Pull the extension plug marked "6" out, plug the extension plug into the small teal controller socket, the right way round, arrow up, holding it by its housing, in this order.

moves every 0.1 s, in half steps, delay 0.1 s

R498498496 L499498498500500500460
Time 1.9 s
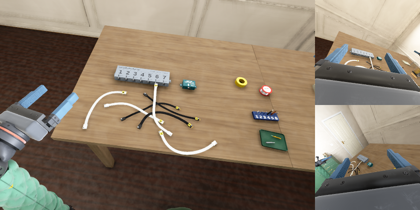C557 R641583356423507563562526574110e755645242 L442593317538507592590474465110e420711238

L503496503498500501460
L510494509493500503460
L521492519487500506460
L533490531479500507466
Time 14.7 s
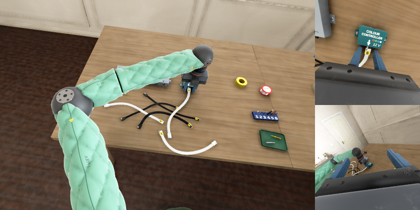C557 R641583357423507563562526574110e755644241 L554660377500600500600500490034e442614317

L497414499500500500540
L497402499500500500540e512448503
L499400498500500500540e518448505
L498406496
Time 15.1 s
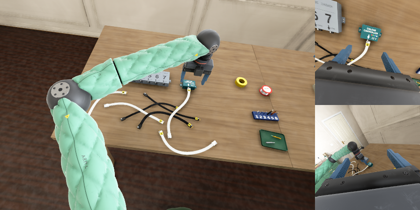C557 R641584356423507563562526574110e755644241 L554642377500600500600500490099e443605317

L499422498
L497448499
L499466498
hold
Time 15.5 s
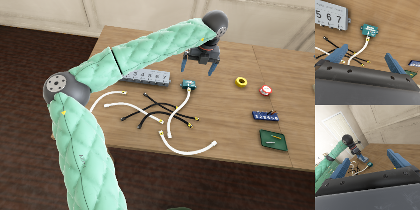C557 R641583356423507563562526574110e755644241 L554628377500600500600500490110e445597317

L498494496
hold
hold
hold
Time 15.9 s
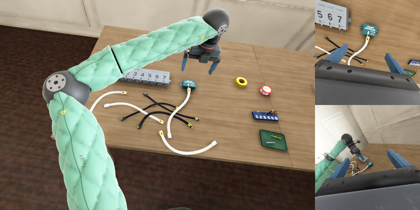C557 R641583356423507563562526574110e755644241 L554627377500600500600500490110e445596317

hold
hold
hold
hold
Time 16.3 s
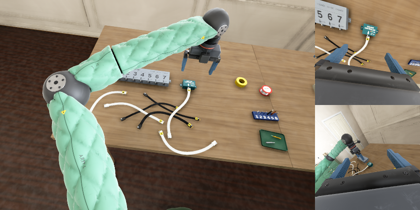C557 R641583356423507563562526574110e755644241 L554627377500600500600500490110e445596317

done
